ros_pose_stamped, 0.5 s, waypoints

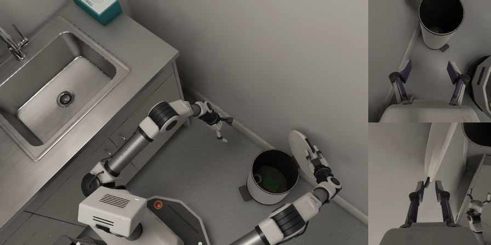R 801 -301 615, 60 61 -52, -80 43 -42, 27. L 665 65 521, 19 -54 -82, -94 -34 0, 82. Camera 177 -295 2064, 23 34 -91, 66 -74 -11
right_pose: {position: {x: 0.8008, y: -0.3013, z: 0.6152}, orientation: {x: -0.531, y: 0.690, z: 0.069, w: 0.487}}
right_gripper: {position: 0.0270}
left_pose: {position: {x: 0.6647, y: 0.0651, z: 0.5209}, orientation: {x: 0.781, y: -0.548, z: 0.244, w: 0.172}}
left_gripper: {position: 0.0817}

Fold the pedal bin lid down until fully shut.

right_pose: {position: {x: 0.7261, y: -0.2621, z: 0.6042}, orientation: {x: -0.557, y: 0.649, z: -0.009, w: 0.518}}
right_gripper: {position: 0.0230}
left_pose: {position: {x: 0.6647, y: 0.0652, z: 0.5210}, orientation: {x: 0.781, y: -0.548, z: 0.245, w: 0.171}}
